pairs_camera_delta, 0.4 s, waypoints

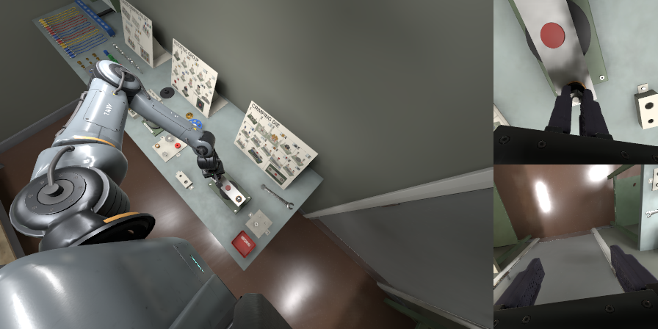R 495 371 199, 0 36 93, -71 -66 26, 94. L -153 59 844, 0 36 93, -97 24 -9, 16. Base. Head 45 69. Camera 931, 0 -36 -93

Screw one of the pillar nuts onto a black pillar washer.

R: position x=+0 y=+0 z=+0 | L: grip=+15 | base forward=+0 left=+0 turn_left=+0.0 | head pan=-0.1 tilt=+0.0
